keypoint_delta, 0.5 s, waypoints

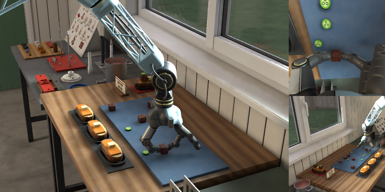R 72 766 1228, 2 100 1, 94 -2 33, 23, tips 0 -26 157, 30 117 164, 0 20 160, -30 115 164. Base. Camera 800, 0 42 91, 100 0 0

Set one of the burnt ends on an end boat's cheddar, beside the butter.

R407467486514499504486500494t500503499i500488508m500495499r500485509 B500500500
